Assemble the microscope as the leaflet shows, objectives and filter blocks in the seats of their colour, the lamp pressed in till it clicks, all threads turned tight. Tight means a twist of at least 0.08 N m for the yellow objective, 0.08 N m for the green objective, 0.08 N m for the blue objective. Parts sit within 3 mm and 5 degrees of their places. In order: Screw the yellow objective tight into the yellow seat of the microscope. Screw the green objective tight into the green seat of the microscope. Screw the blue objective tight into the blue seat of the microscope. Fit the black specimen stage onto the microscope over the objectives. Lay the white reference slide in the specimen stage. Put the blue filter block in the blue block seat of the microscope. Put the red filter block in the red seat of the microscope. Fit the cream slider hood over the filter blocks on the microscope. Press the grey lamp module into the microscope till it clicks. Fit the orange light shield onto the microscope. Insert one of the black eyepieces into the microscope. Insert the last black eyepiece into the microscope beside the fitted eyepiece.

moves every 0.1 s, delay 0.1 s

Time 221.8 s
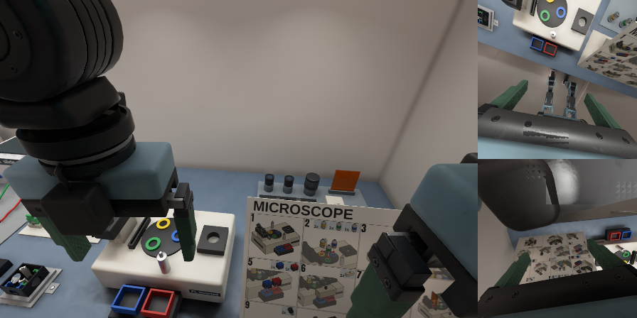C533 R536550268500600501400500500110e603527287 L470559289500600501600500500110e395518281 E500534

hold
B503502504
B512507514
B524514527
B535521540
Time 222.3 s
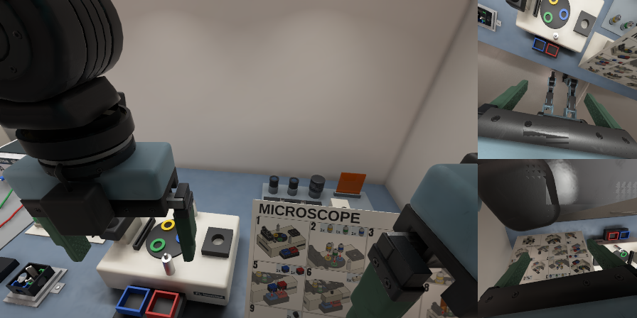C533 R536550268500600501400500500110e602527288 L470558289500600501600500500110e394518283 E500533

B544526550
B550530556
B552533560
B552533560
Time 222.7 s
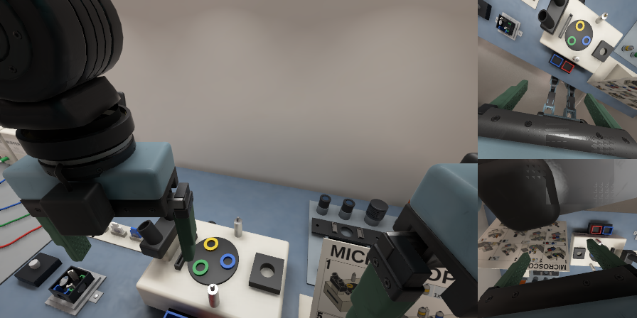C533 R536550268500600501400500500110e603527286 L470559289500600501600500500110e394518281 E500534

B549531557
B543527550
B535521541
B525514529
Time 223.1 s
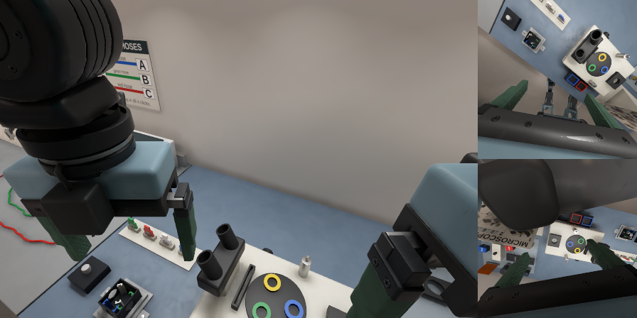C533 R536550268500600500400500500110e604527286 L470559289500600501600500500110e395518281 E500534

B513508516
hold
hold
hold
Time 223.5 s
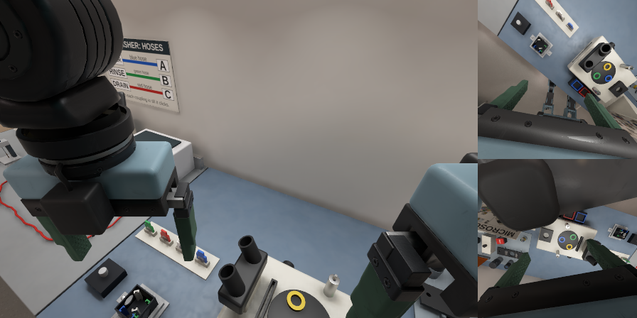C533 R536550268500600501400500500110e603527287 L470559289500600501600500500110e395518282 E500534

hold
hold
hold
hold
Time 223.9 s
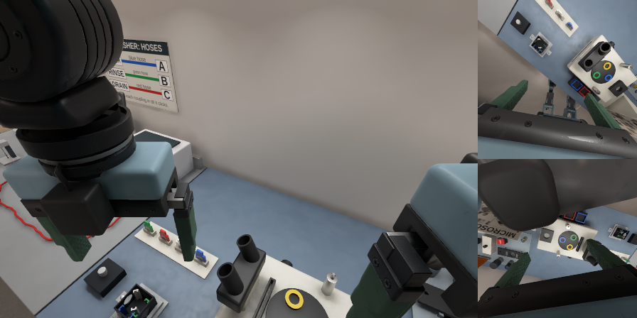C533 R536550268500600501400500500110e603527286 L470559289500600501600500500110e395518281 E500534

hold
hold
hold
R500501500 L500501500
Re502499499 Le499497500
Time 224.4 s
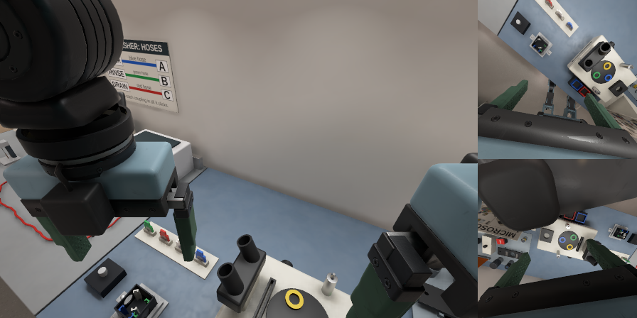C533 R536550268500600501400500500110e603527286 L470559289500600501600500500110e395518281 E500534

R500501500e503496498 L500501500e499493499
Re504494496 Le498491498
Re505494496 Le498491498
R500500500 L500500500
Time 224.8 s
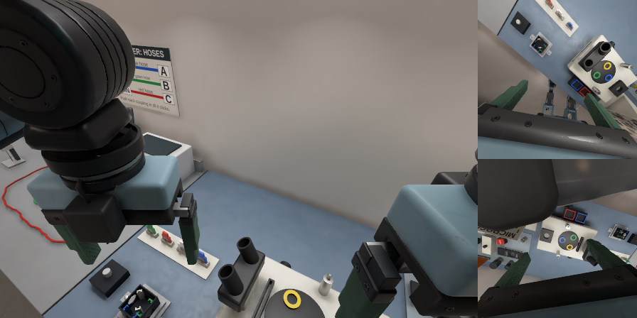C533 R536556270500600501400500500110e604531288 L470565292500600501600500500110e394521284 E500534

R500499500e503494496 L500499500e499492497
hold
hold
hold
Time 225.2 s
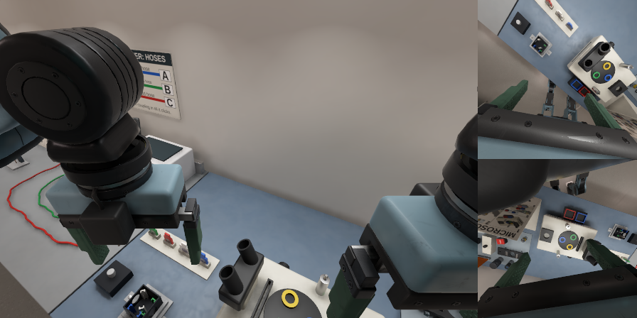C533 R536559272500600501400500500110e605533289 L470568294500600501600500500110e394521284 E500534

hold
hold
R500499499 L500499499
R500493499501500500500e493506505 L500493499501500500500e501503503
R500484498e486509508 L500484499e502504504
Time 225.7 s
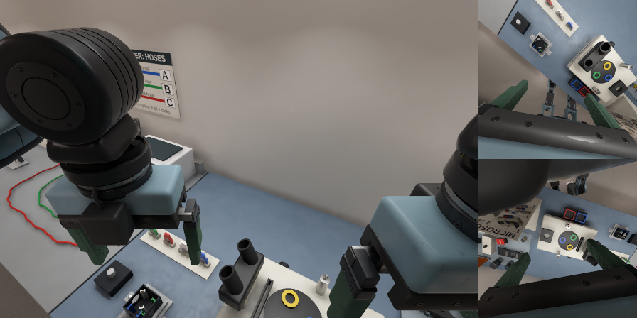C533 R536559272500600501400500500110e605533289 L470568294500600501600500500110e394522284 E500534

R499477499501500500500e488498502 L500476499501500500500e503497500
R500475499501500500500e496485493 L500474499501500500500e504494498
R500474499e501476487 L501472499e505492496
R500480500e504480485 L501480499e505495495
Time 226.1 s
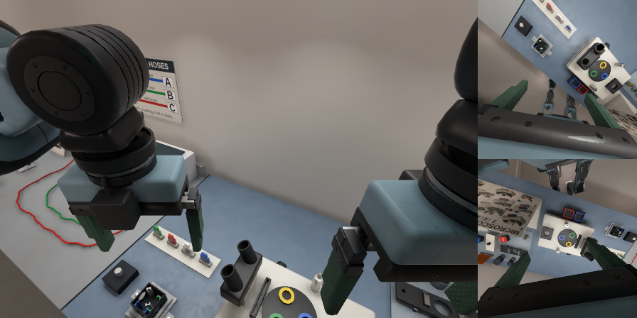C533 R536559278500600503400500500110e601540295 L470567299500600503600500500110e395530291 E500534

R500488502499500500500e505486483 L500489501499500500500e505499493
R500497503498500500500e505495488 L500499503498500500500e504507496
R500503502498500500500 L500505503e503509501
hold
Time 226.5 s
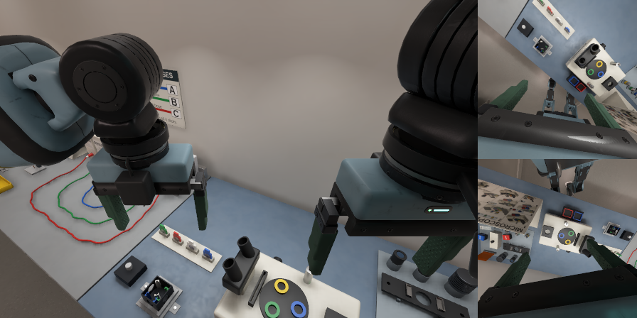C533 R536563288500600501400500500110e603545299 L470572310500600501600500500110e397541299 E500533

hold
hold
E499500
E485507
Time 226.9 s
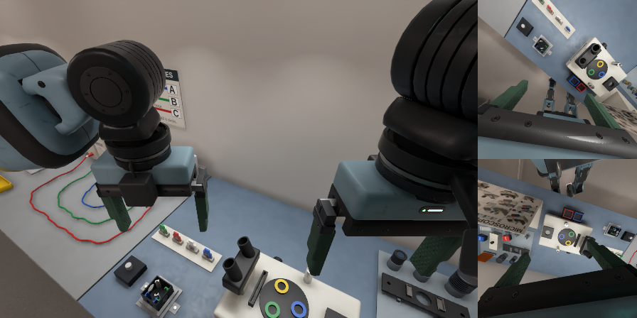C533 R536563287500600501400500500110e603544299 L470571309500600501600500500110e397540298 E500534

E458519
L500499500 E424534
R500499500 E393548
E373557
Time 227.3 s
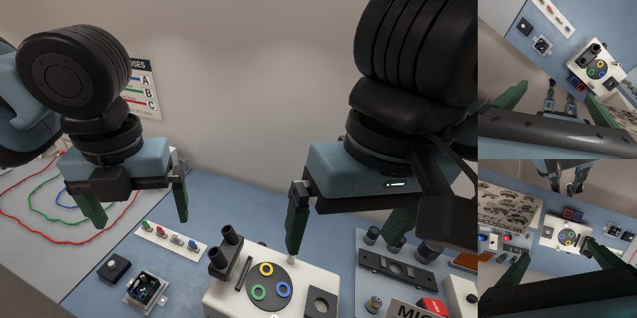C538 R524561294500600501402500480110e587542318 L455570302500600501598500520110e386538277 E489539

E368560
E378555
E402544
E437528
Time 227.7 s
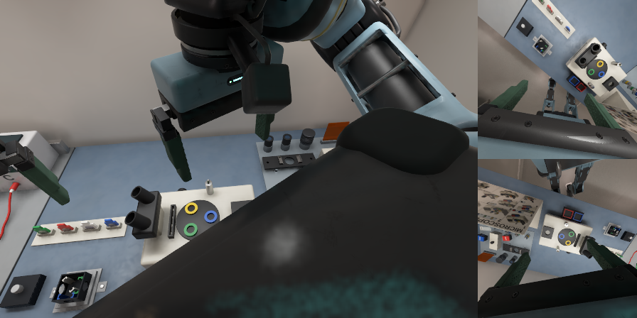C552 R487556299499600501427500432110e529537353 L424565271499600501573500568110e378533213 E457553

hold
hold
hold
hold
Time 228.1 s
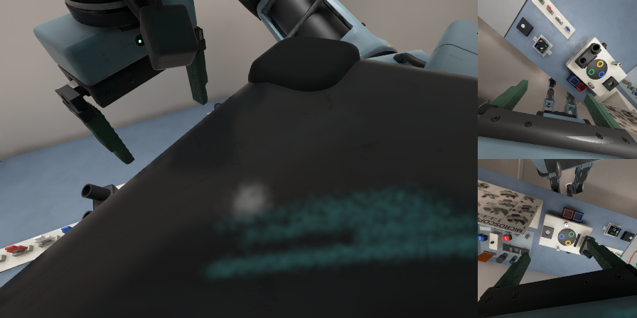C556 R476555297499600501438500421110e509536357 L419564259499600501562500579110e382532195 E448557

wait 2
E501500
E514491
E539475
E565458
E576451
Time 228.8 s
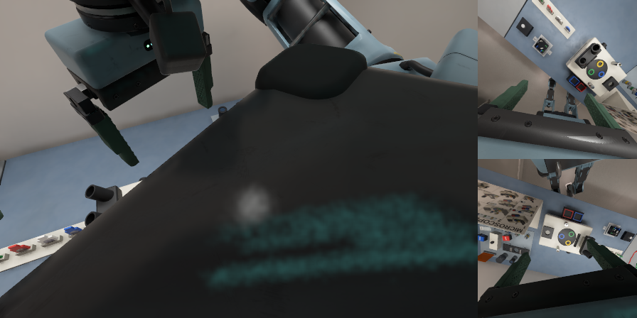C555 R480555298499600501434500425110e516536356 L420564263499600501566500576110e380533201 E451555

E563459
hold
hold
hold
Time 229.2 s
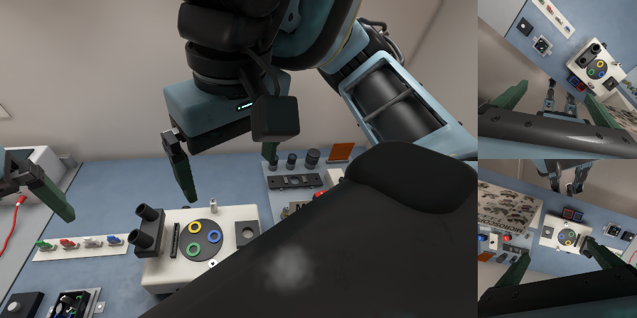C544 R499559299500600501416500446110e549540344 L432567282500600501584500554110e376536234 E467544

hold
hold
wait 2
R504507505500505500460e514498500 L492500495e496495490
R509515510500510500460e529496499 L483500489e491490477
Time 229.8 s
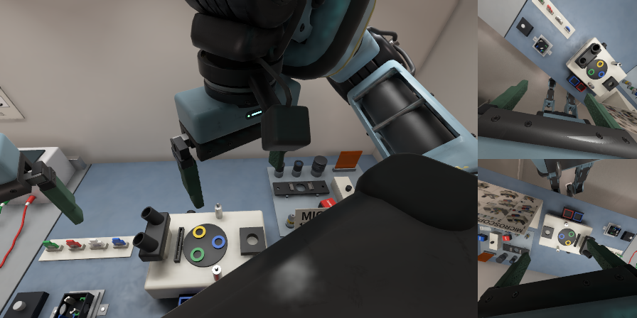C544 R500559299500600501415500447110e553540344 L432568282500600501585500553110e376535233 E468544

R515523515500516500460e544494497 L474500484e487487465
R519530519500521500460e553494494 L468499480e485492460
R522536524500525500460e556498490 L464500477e485502458
R524539526500527500500e553509488 L462499476e486507458
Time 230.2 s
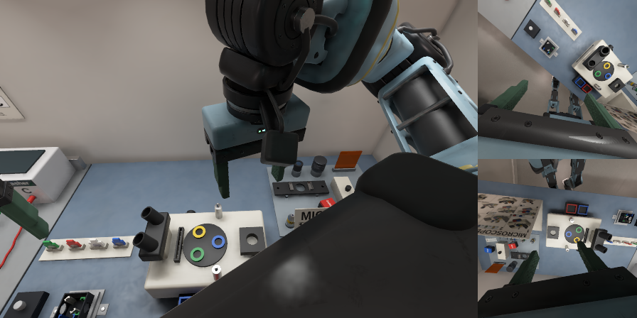C544 R506571307500600501404500472060e574538342 L420568275499600501585500553110e369533217 E468544

R525540527500528500500e548519487 L461499476
R525541527500528500500e543524486 L461500476499500500500
R524540527500528501500e540519482 L461499476
R525541527500528500500e537518481 L462500477
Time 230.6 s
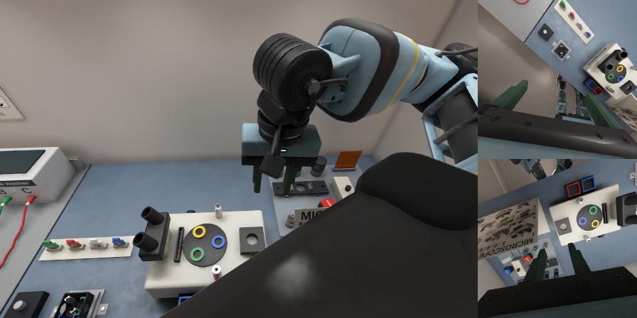C544 R517588319500600500401500514042e593547335 L403568264500600501585500553110e366537198 E468544

R525540527501529500500 L466500480500500500500
R525541527500529500500 L472501483
R524540527500528500500 L480500488
R523540526500528500500 L488500493
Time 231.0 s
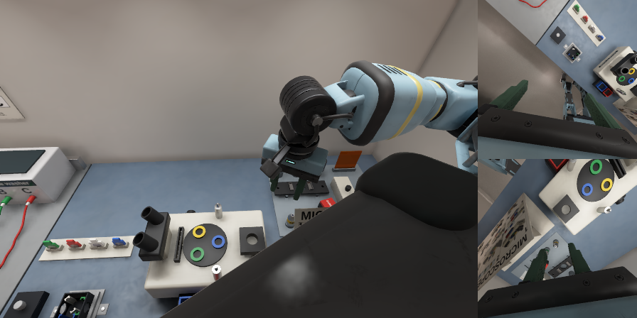C544 R528606331500600500416500554042e606553327 L389568256500600501585500553110e365540187 E468544

R522538524500528500500 L494500497
R519536522501527500500
R516534518501523500500
R514533515500517500500
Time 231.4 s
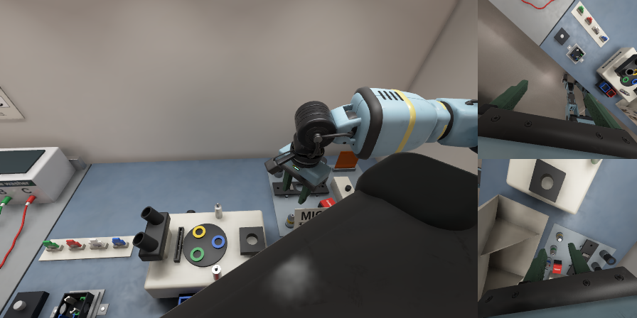C544 R536621340500600500441500581042e610555323 L387568254500600501585500553110e365540185 E468544

R510530511500511500500
R506525507500506500500
R502518502
R500511500
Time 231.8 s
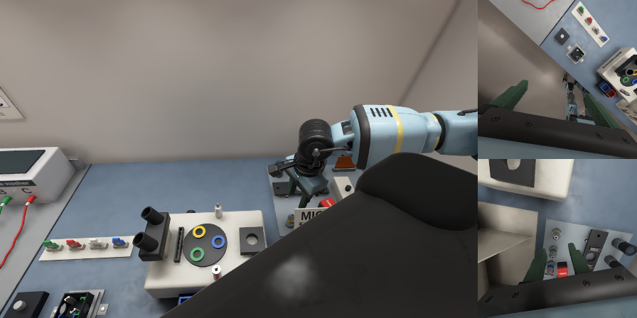C544 R541635345500600500458500591042e611558322 L387568254500600501585500553110e365540185 E468544

R499506500501500500500
R500503500
hold
R500500500
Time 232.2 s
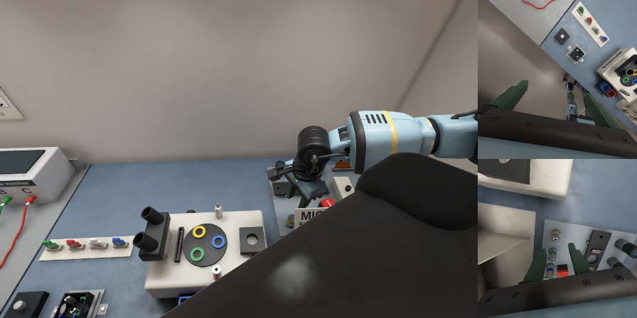C544 R541637345500600501458499591042e610559323 L387568254500600501585500553110e365540185 E468544

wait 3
R501500500500501500500 B499500502
R502500501 B497499504
R503500501500501500500 B496499507
R504500501500502500500 B495499509
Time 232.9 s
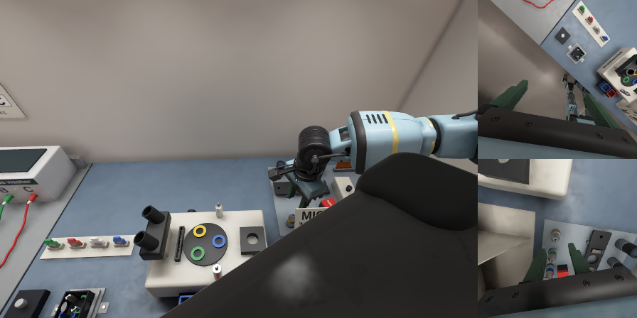C544 R542637345500600501459499591042e611559322 L387568254500600501585500553110e365540185 E468544

R504500502500502500500 B494498510
R504500502500502500500 B492498512
R506500502500503500500 B491498514
R507500502500504500500 B490498516
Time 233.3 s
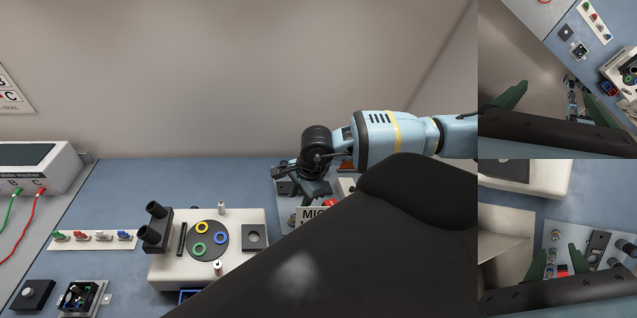C544 R543638346500600501461500592042e612558321 L387568254500600501585500553110e365540186 E468544

R507500503500504500500 B489497518
R507500503500504500500 B489497519
R508500503500504500500 B488497520
R509500503500504500500 B487496521
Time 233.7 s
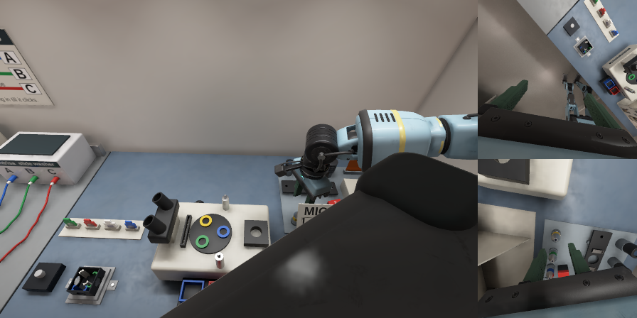C544 R547638347500600500468500595042e614557319 L387568254500600501585500553110e365540185 E468544

R509499502500504500500 B487496523
R510500502500504500500 B486496523
R510500503500505500500 B486496524
R510500503500505500500 L500500500 B486496524
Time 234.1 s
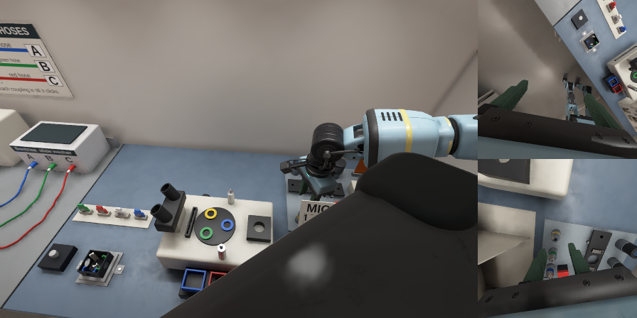C544 R551637348500600500474500597042e616556317 L387568254500600501585500553110e365540185 E468544

R510500502500505500500 B486497524
R509501502500505500500 B486497523
R509500502500504500500 B486496523
R510500502500504500500 B486496523
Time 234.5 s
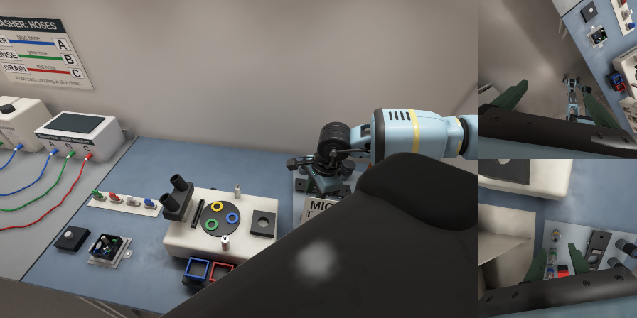C544 R554637349500600500480500598042e618555315 L387568254500600501585500553110e365540187 E468544

R510500502500505500500 B486496523
R509500501500505500500 B487497522
R508500501500504500500 B488497520
R507500501500503500500 B489497519
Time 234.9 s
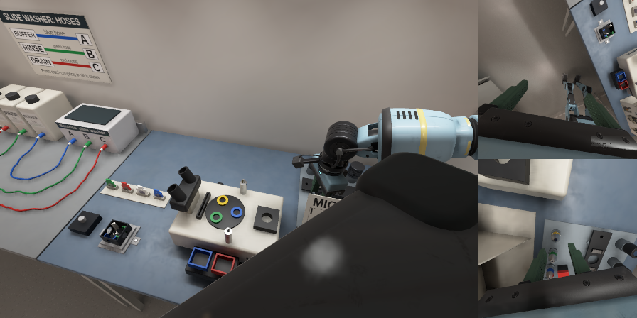C544 R559637350500600500488500599042e620554313 L387568254500600501585500553110e365540185 E468544

R507500501500503500500 B489497518
R507500501500503500500 B490497516
R506500500500503500500 B491498514
R505500500500503500500 B493498512
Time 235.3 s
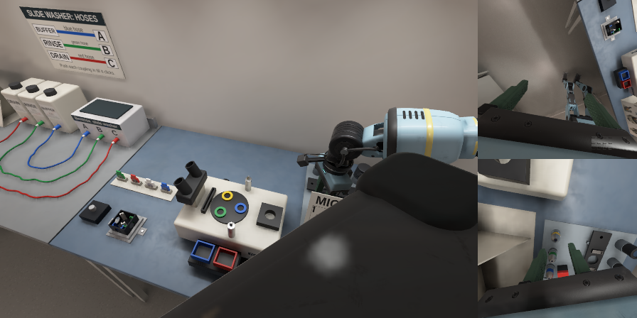C544 R562637350500600501492499600042e621553311 L387568254500600501585500553110e365540185 E468544

R504500500 B494499510
R503500501500501500500 B495499509
R503500501500501500500 B496499507
R502500500 B498499504
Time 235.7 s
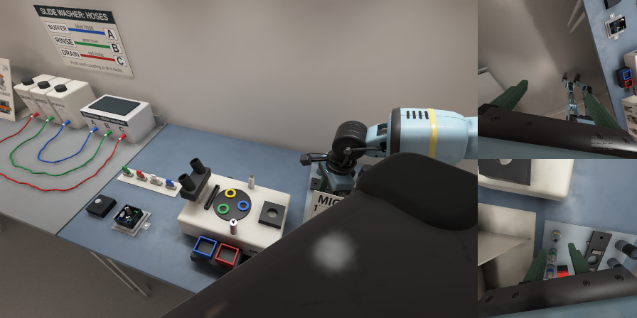C544 R563637350500600501495499600042e622552310 L387568255500600501585500553110e365540185 E468544

R501500500500501500500
hold
hold
hold
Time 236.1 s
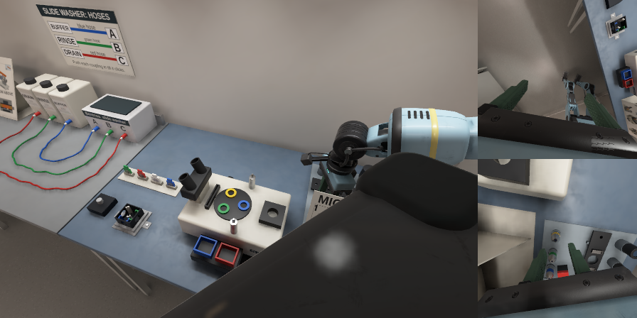C544 R564637350500600500496500600042e622552310 L387568254500600501585500553110e366540185 E468544

hold
R500511498
R500523496
R500529497
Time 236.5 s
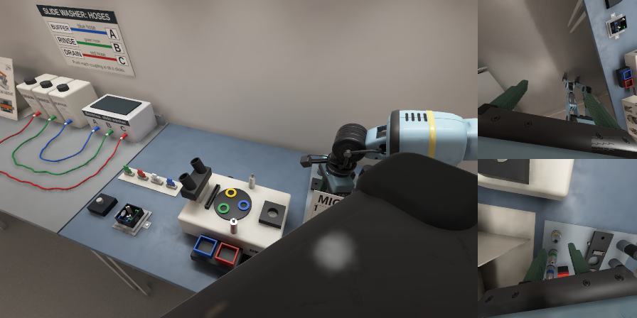C544 R564641350500600500495500600042e622553311 L387568255500600501585500553110e365540185 E468544

R500530499
R500531499
R500530499
R500524500
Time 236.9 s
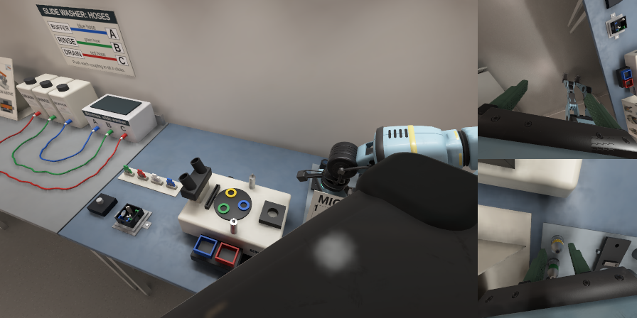C544 R564654349500600500495500600042e619557314 L387568254500600501585500553110e365540185 E468544

R500517500500500500460
R500509500500500500460
R500503500500500500462
hold
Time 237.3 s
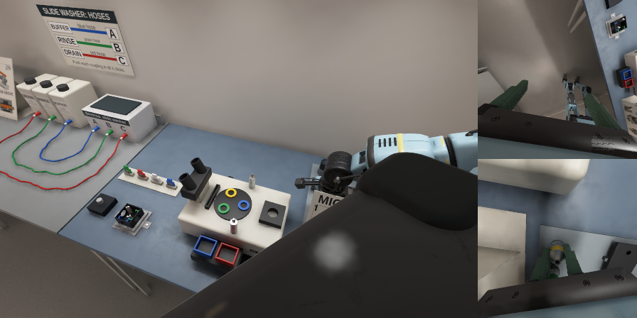C544 R564660349500600500495500600025e617560316 L387568254500600501585500553110e365540185 E468544

R500499500
R500494500
R500486501500499500500
R497471501500494500500
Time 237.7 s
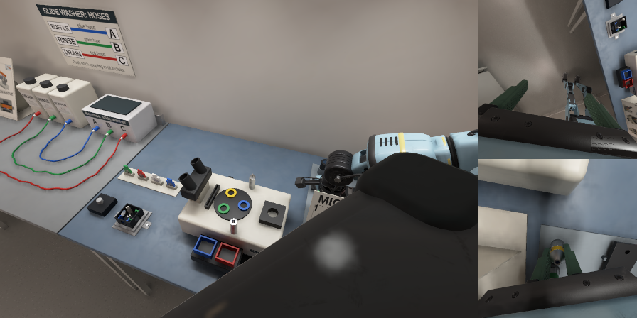C544 R564658349500600500495500600025e617559316 L387568254500600501585500553110e365540185 E468544

R492459501500487500500
R483457502500480500500
R473463503500475500500
R465473504500471500500
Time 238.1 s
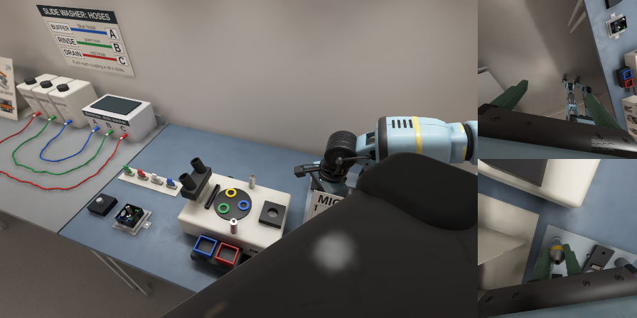C544 R557640350500600501468499595025e618555315 L387568255500600501585500553110e365540186 E468544

R460483505500470500500
R455489505500470500500e472509527
R452492506501470500500
R450492506501471500500
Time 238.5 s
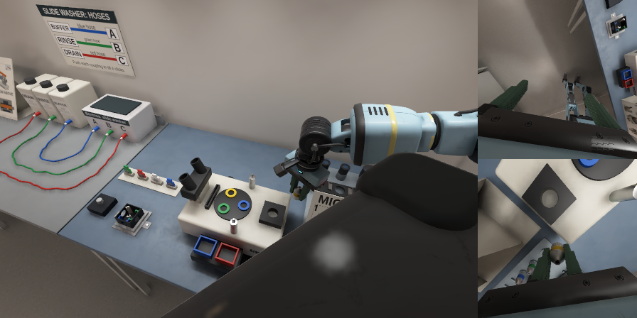C544 R538634352500600501429499571025e607559325 L387568254500600501585500553110e365540185 E468544

R450493505500471500500
R450493506500470500500
R451493506500470500500
R452494505500470500500
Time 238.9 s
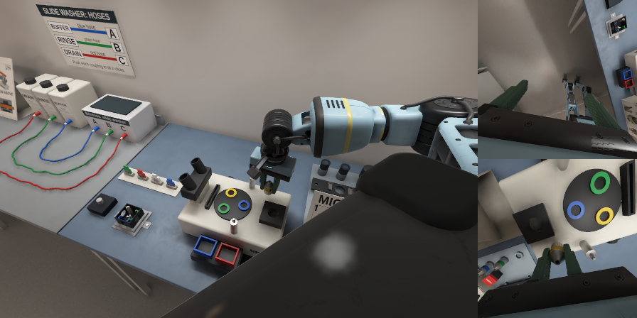C544 R516631354500600500406500533025e589563336 L387568254500600501585500553110e365540185 E468544

R454495505501471501500
R461496504501472501500
R469498503500474500500
R475503503500482500500
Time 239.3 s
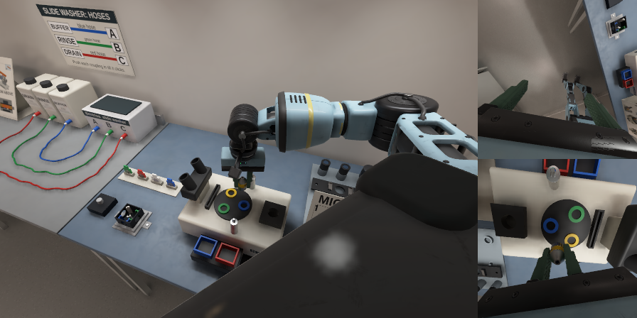C544 R499630356500600500400500491025e574565341 L387568254500600501585500553110e366540185 E468544

R479508503500490500500
R488510501
R496509500
R500506500
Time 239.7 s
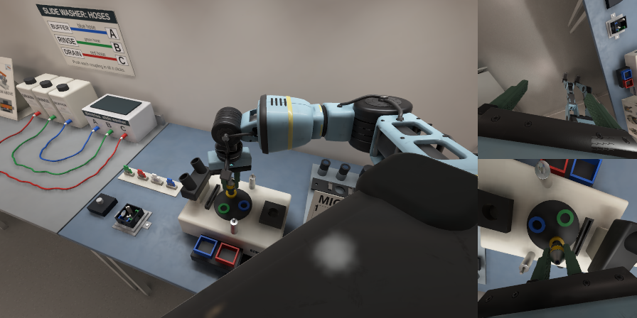C544 R493633357500600500402500483025e568567342 L387568254500600501585500553110e366540185 E468544

R500504500
R500502500500499500500
hold
hold
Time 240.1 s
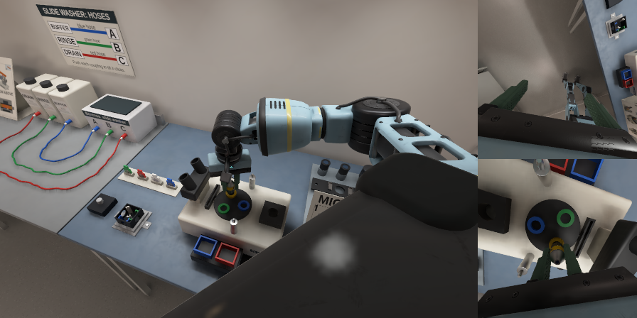C544 R493634357500600500402500482025e567567342 L387568254500600501585500553110e365540185 E468544

hold
R501500500
R501503501
R501505501
R501505500
R500504500
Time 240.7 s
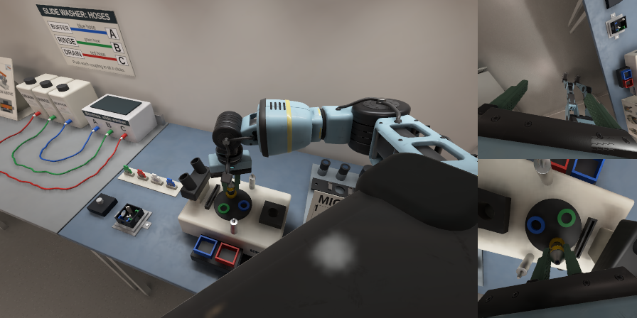C544 R493636357500600500402500482025e568568342 L387568254500600501585500553110e365540185 E468544

R500503500
R500503500e499498500
R500502500
hold
